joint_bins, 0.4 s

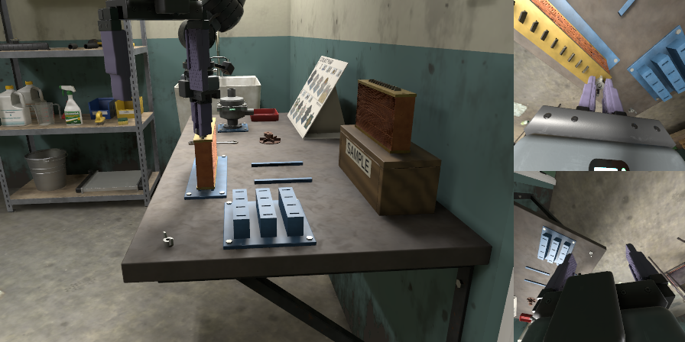R joints 16 -8 -32 86 7 -104 25, 463 2 314, 0 0 -100, 0 -100 0, 94. L joints 19 64 -91 115 -27 -47 15, 136 286 159, 0 0 -100, 99 -11 0, 17. Torso joints 759. Base. Camera 903 -254 374, -69 64 -33, 68 73 -2

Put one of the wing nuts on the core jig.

128 128 128 128 128 128 128 255 128 128 128 128 128 128 128 97 128 128 128 128
